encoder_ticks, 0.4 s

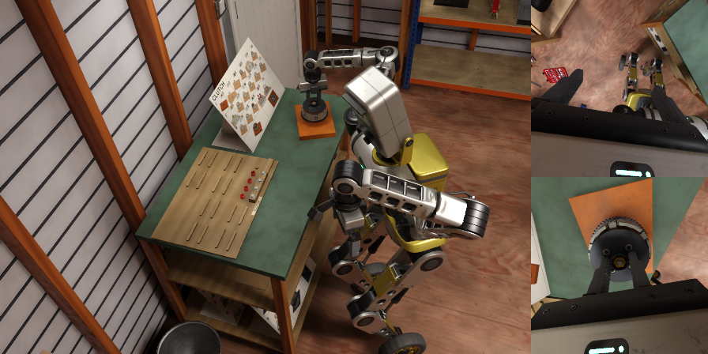R joints 77 135 -87 107 97 -82 69, 97 -599 119, -1 0 -100, -99 14 1, 30. L joints 6 143 28 94 -30 109 -154, 283 287 466, 0 0 -100, 0 -100 0, 110. Torso joints 367. Base. Camera 550 981 1527, -9 -66 -75, -97 24 -10
2926,3587,1063,3264,3154,1111,2838,30,2122,3670,2371,3117,1701,3293,299,110,367,0,0,2048

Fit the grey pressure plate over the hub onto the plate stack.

2928,3585,1042,3266,3146,1128,2834,0,2122,3670,2371,3117,1701,3293,299,110,367,0,0,2048
